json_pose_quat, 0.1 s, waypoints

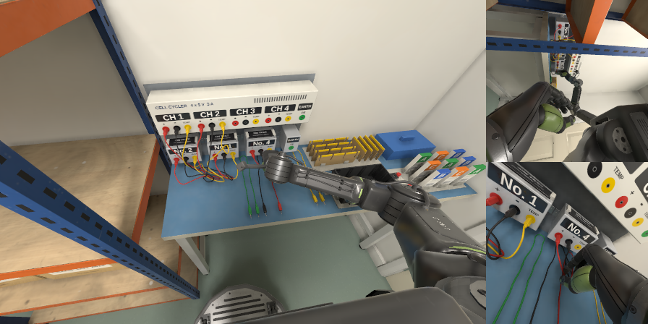R 524 -167 58, 16 -4 -99, 96 -21 17, 0, tips 15 38 124, 16 55 126, 6 43 72, -10 41 64, -22 39 58. L 71 213 47, -6 -75 66, -96 22 15, 10, tips 15 -34 125, 21 -59 126, 4 -59 126, -13 -60 122, -28 -62 109. Base. Head -9 49. Camera 98 -11 611, 65 -10 -75, -15 -99 0
{"right": {"position": [0.524, -0.167, 0.058], "rotation": [0.068, 0.777, 0.623, 0.049], "gripper": 0.000, "thumb": [0.015, 0.038, 0.124], "index": [0.016, 0.055, 0.126], "middle": [0.006, 0.043, 0.072], "ring": [-0.010, 0.041, 0.064], "little": [-0.022, 0.039, 0.058]}, "left": {"position": [0.071, 0.213, 0.047], "rotation": [0.731, 0.307, -0.271, 0.546], "gripper": 0.010, "thumb": [0.015, -0.034, 0.125], "index": [0.021, -0.059, 0.126], "middle": [0.004, -0.059, 0.126], "ring": [-0.013, -0.060, 0.122], "little": [-0.028, -0.062, 0.109]}, "base": [0.000, 0.000, 0.000], "head": [-0.149, 0.848]}

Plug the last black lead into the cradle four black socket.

{"right": {"position": [0.514, -0.183, 0.068], "rotation": [0.066, 0.778, 0.623, 0.046], "thumb": [0.015, 0.039, 0.124], "index": [0.017, 0.052, 0.125], "middle": [0.006, 0.043, 0.073], "little": [-0.021, 0.039, 0.058]}, "left": {"little": [-0.028, -0.061, 0.109]}, "base": [-0.001, 0.000, 0.000], "head": [-0.143, 0.848]}
